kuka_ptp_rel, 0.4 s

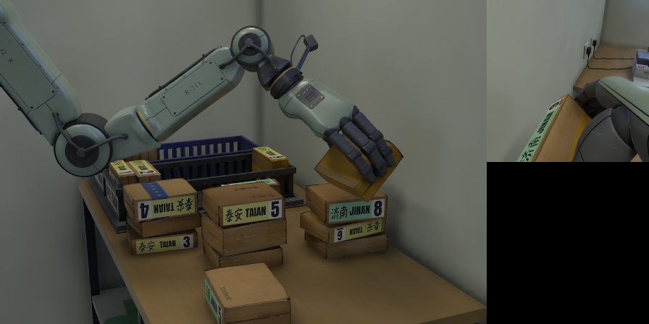R joints 24 27 98 -24 -82 74, 691 -341 216, 55 -3 -83, -5 -100 0, 115, tips 20 -19 144, 27 134 143, 5 132 147, -16 131 143. Torso joints 617. Base. Camera -23 -1221 521, 46 84 -27, 88 -48 -1

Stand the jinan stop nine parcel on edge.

PTP_REL {A1 -5.91, A2 -11.26, A3 3.95, A4 -8.11, A5 23.41, A6 26.64}
SET_ring({ring_x -0.7, ring_y -1.2, ring_z 0.3})
